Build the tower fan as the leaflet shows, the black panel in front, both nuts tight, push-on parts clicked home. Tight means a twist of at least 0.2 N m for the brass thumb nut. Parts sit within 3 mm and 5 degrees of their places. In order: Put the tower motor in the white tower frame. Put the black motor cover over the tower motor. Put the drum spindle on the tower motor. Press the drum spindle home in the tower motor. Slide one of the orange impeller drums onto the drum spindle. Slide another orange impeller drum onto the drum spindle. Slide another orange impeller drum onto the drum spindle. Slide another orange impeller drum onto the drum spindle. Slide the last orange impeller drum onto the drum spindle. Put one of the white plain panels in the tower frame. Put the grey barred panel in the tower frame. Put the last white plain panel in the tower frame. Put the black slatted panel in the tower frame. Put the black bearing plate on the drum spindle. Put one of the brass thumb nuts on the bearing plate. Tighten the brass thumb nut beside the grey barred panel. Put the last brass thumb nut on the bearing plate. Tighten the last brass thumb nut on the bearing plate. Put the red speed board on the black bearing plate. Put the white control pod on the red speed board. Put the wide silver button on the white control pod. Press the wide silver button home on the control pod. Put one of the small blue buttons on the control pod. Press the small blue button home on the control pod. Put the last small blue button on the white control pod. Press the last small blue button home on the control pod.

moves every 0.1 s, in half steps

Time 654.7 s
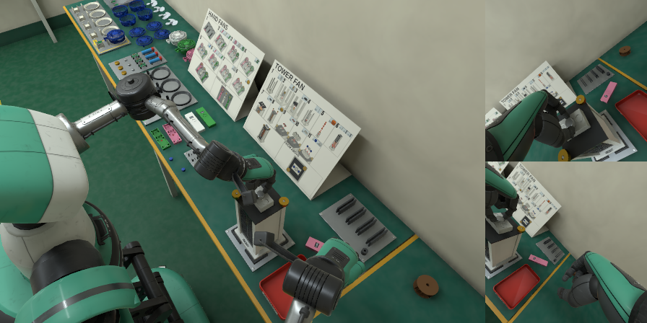C552 R532664306499600500567500574005t515533625i515561626m507543574r490540566l479539560e474647222 L502679363500600500416500445007t515469624i515437625m507456568r491460561l479461555e426641414

L500492500t500502500i500498500
L498488499t500502500i500498500
L493482496t500504500i500496500
L488478490t500505500i500496500m500500502r500500502l500500502
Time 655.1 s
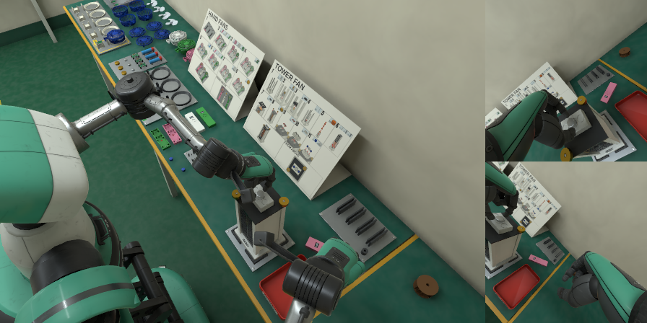C552 R532664306499600500567500574005t515533625i515561626m507543574r490540566l479539560e474647222 L501676362500600500416500445012t515472624i516434625m507456568r491460561l479461555e426640414

L479484484i500496500r500499503l500500503
L476496482502502501500m500500502r499499503
L483500489t500501500i499499500m500500502r499500502l500500502
L493500496m500500502r500500502l500500502
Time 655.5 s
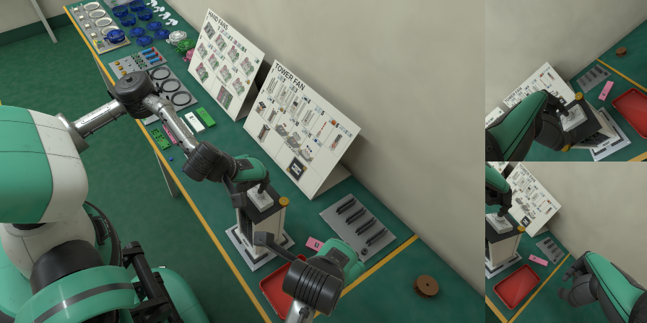C552 R532664306499600500567500574005t515533625i515561626m507543574r490540566l479539560e474647222 L497675359500600501416500446017t515475624i515431625m507456571r490460564l479461558e426639414

Lm500500502r500500502
Lm500500502
Lm500500502
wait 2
L499500502
L500502504497498501500
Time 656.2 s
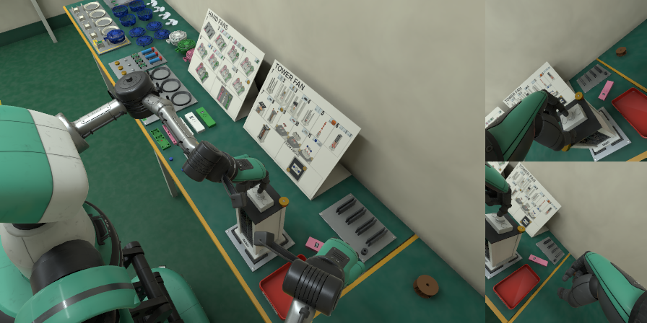C552 R532664306499600500567500574005t515533625i515561626m507543574r490540566l479539560e474647222 L497675359500600500416500446017t515475624i515431625m507457574r490460566l478461559e426639414

L500506504
L501510503
L499510502
L497510501
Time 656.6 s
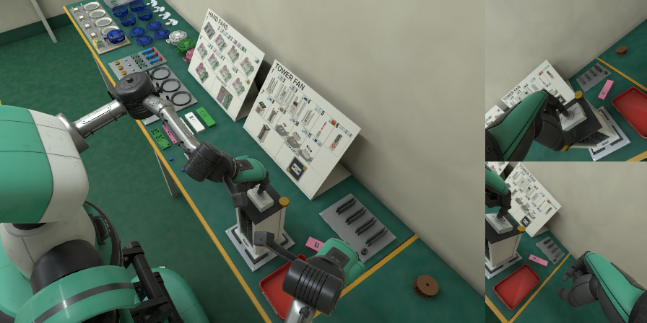C552 R532664306499600500567500574005t515533625i515561626m507543574r490540566l479539560e474647222 L497677360500600499416499445017t515475624i515431625m507457574r490460566l478461559e426641414

L496510502
L496512502
L496516502
L496520502
